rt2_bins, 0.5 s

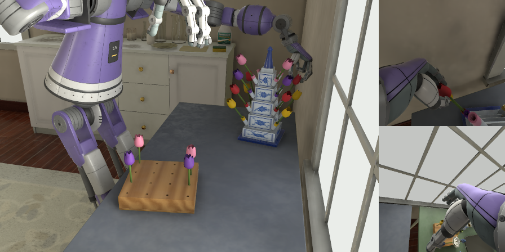R 538 -430 526, 0 0 -100, 97 -26 0, 96, tips 15 -12 123, 21 106 124, 4 106 125, -13 107 122. L 567 464 230, -7 -26 -96, -92 -35 16, 24, tips 15 -26 124, 24 -65 125, 6 -66 125, -10 -40 64. Base. Camera 836 -944 622, -43 81 -40, 88 47 1

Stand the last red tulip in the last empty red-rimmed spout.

0 128 128 128 128 128 128 0 128 128 128 128 128 128 128 128 128 128 128 128 125 125 123 128 128 128 196 128 128 128 128 128 128 128 128 128 128 128 128 128 128 128
